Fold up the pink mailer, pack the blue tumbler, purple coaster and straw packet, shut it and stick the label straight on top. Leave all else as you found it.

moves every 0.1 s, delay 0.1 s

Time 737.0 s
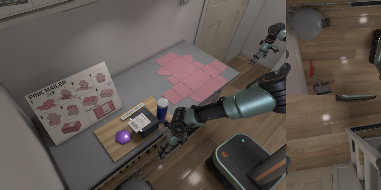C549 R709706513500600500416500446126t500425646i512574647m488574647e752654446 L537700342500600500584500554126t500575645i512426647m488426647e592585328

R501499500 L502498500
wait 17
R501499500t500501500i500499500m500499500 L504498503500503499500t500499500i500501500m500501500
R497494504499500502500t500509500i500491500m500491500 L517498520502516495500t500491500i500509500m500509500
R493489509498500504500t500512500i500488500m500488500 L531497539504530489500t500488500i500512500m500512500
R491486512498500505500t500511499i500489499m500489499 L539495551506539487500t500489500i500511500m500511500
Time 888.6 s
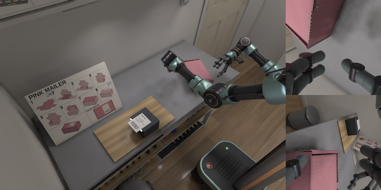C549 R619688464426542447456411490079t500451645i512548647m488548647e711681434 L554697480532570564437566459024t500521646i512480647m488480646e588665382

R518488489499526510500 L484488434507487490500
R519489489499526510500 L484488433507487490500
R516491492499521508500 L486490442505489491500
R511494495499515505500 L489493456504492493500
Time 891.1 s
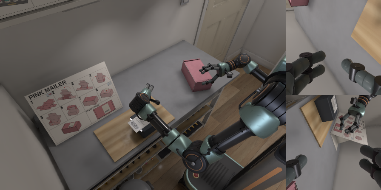C549 R582682437409529471469405503079t500451645i512548647m488548647e690680399 L502692415518558580464579451024t500521646i512480647m488480646e548669313

B509531514
B504516507
hold
hold
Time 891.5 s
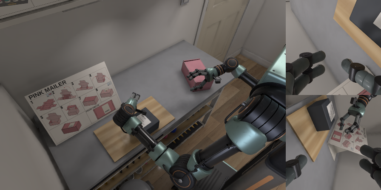C549 R569682428410529468469405502079t500451645i512548647m488548647e682680396 L490692404515557581466579450024t500521646i512480647m488480646e541669306

hold
hold
hold
hold
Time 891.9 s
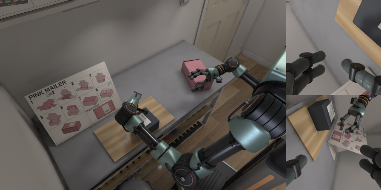C549 R571682429410529468469405502079t500451645i512548647m488548647e682680396 L492691405515558580465579450024t500521646i512480647m488480646e541669306

hold
hold
hold
hold
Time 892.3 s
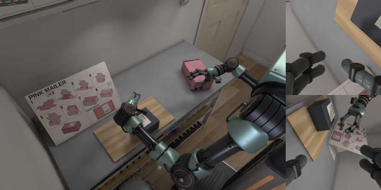C549 R570682429410529468469405502079t500451645i512548647m488548647e682680396 L491692405515558580466579450024t500521646i512480647m488480646e541669306

L498501473502498497500
L496503446505497493500
L495504430506496491500
L495504431506495491500
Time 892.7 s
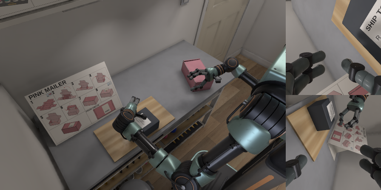C549 R570682430410529468469405502079t500451645i512548647m488548647e682680396 L490692395516555582470582451024t500521646i512480647m488480646e540665294

L496508433504495490500
L497511438503495490500
L498511451502496492500
L500510464501497494500
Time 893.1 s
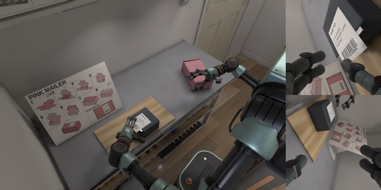C549 R570682429410529468469405502079t500451645i512548647m488548647e682680396 L488696367517547586485588455024t500521646i512480647m488480646e539648270

L501506481501498497500
hold
L502499500
hold
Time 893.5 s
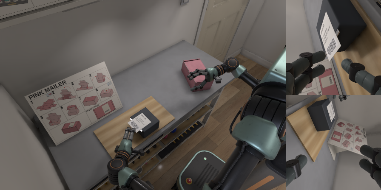C549 R570682429410529468469405502079t500451645i512548647m488548647e681680396 L487699358516545588492589456024t500521646i512480647m488480646e539643265

L502500501502500499500
L501509504512500497500
L501518508524500496500
L503520515526500496500
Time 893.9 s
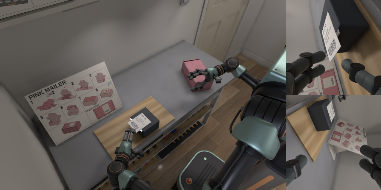C549 R570682429410529468469405502079t500451645i512548647m488548647e681680396 L487701359517535592494594466024t500521646i512480647m488480646e541647268

L505516522521500497500
L507508526512501498500
L507502525505500499500
L505499519
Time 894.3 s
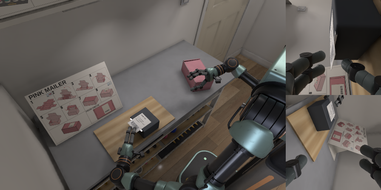C549 R570682429410529468469405502079t500451645i512548647m488548647e681680396 L489706368519509598498600492024t500521646i512480647m488480646e544664286

L504499512
hold
hold
hold
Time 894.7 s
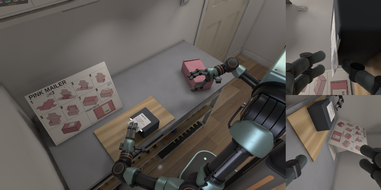C549 R570682429410529468469405502079t500451645i512548647m488548647e682680396 L490706372518508598499600492024t500521646i512480647m488480646e545666288

L501499500
hold
L502499502
hold
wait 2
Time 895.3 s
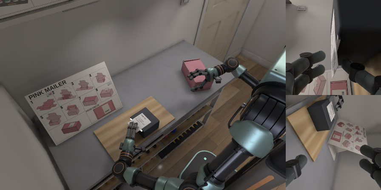C549 R570682429410529468469405502079t500451645i512548647m488548647e682680396 L490706373518509598499600492024t500521646i512480647m488480646e545666289

Lt500495500i500506500m500505500
hold
Lt500495500i500506500m500505500
Lt500495500i500506500m500505500
Lt500495500i500506500m500505500
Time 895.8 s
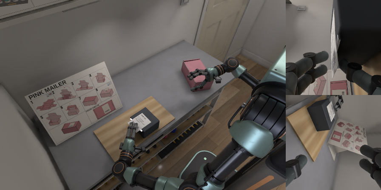C549 R570682429410529468469405502079t500451645i512548647m488548647e682680396 L490706373518509598499600492014t500516646i512485647m488484646e545666289

Lt500495500i500506500m500505500
Lt500495500i500506499m500505500
Lt500495500i500506499m500505500
Lt500495500m500505500
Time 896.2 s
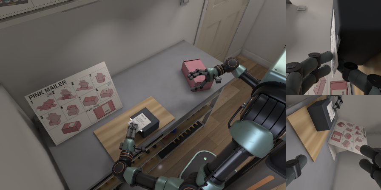C549 R570682429410529468469405502079t500451645i512548647m488548647e682680396 L490706373518509598499600492001t500510646i512493647m488490647e545666289

Lt500499500i500501500m500501500
Lt500495497i500505498m500503498
Lt500491495i500508496m500507496
Lt500487493i500511494m500509495
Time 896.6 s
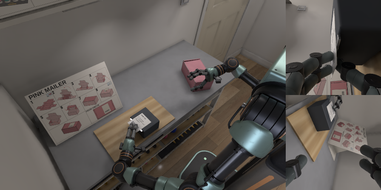C549 R570682429410529468469405502079t500451645i512548647m488548647e682680396 L490706373518509598499600492000t500508646i512493647m488492647e545666288

L500498499t500488494i500510495m500509496
L499495498i500510495
L496490496i500510496
L493483493
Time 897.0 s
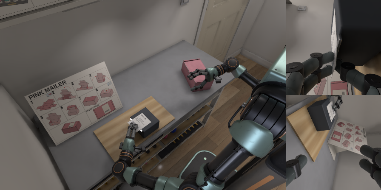C549 R570682429410529468469405502079t500451645i512548647m488548647e682680396 L490705373518509598499600492000t500507645i512494646m488493646e545665288

L491474492500501501500
L489464493499503502500
L493462505499505504500
L504472527499507506500
